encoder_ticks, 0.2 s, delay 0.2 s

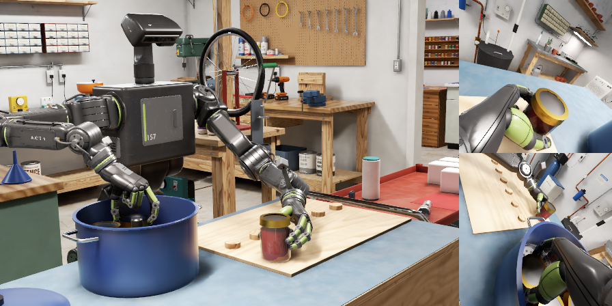R joints 101 92 -103 119 95 -51 -12, 398 -350 990, 1 -1 -100, 80 60 0, 66, tips 14 5 124, 24 87 125, 6 87 126, -10 43 56, -22 42 51. L joints 54 -1 -45 46 80 -30 25, 656 -130 938, -5 -90 -43, -100 6 1, 76, tips 15 -2 125, 24 -91 126, 7 -94 125, -10 -40 66, -21 -39 60. Torso joints 444. Base. Camera 1516 -1179 1383, -68 71 -17, 72 69 -3
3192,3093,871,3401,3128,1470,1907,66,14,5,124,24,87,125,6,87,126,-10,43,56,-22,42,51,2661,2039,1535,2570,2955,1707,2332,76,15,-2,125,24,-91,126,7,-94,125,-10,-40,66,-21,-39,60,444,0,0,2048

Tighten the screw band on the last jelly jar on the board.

3207,3094,896,3404,3144,1431,1913,81,15,-1,124,24,93,125,6,94,125,-10,42,59,-22,41,54,2661,2041,1535,2573,2953,1707,2335,51,15,-15,125,23,-84,126,7,-85,125,-10,-40,65,-21,-39,59,444,0,0,2048
